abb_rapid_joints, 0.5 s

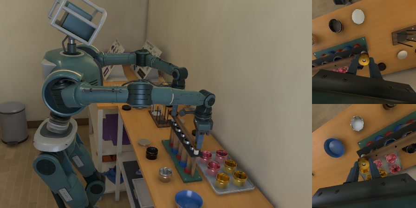R joints 106 27 -119 64 -68 77 32, 592 -222 193, 2 0 -100, 3 100 0, 28. L joints 92 19 -91 76 92 -92 -140, 525 70 194, -1 1 -100, 30 95 1, 29. Torso joints 432. Base. Camera 289 -1233 830, 9 90 -41, 99 -6 9
T_ROB_R: MoveAbsJ [106.2,27.3,-119.2,63.8,-67.6,77.1,32.1], vmax, fine, tool0;
T_ROB_R: g_MoveTo 28.3;
T_ROB_L: MoveAbsJ [92.1,18.7,-90.5,76.4,92.0,-91.6,-139.8], vmax, fine, tool0;
T_ROB_L: g_MoveTo 28.9;
Set_torso [431.8];
Set_base [0.0,0.0,0.0];

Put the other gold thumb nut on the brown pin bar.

T_ROB_R: MoveAbsJ [107.4,27.0,-121.2,64.5,-66.2,76.4,59.0], vmax, fine, tool0;
T_ROB_R: g_MoveTo 0.0;
T_ROB_L: MoveAbsJ [91.8,18.6,-89.9,76.1,91.7,-91.9,-166.8], vmax, fine, tool0;
T_ROB_L: g_MoveTo 0.0;
Set_torso [430.4];
Set_base [-0.1,0.3,0.0];
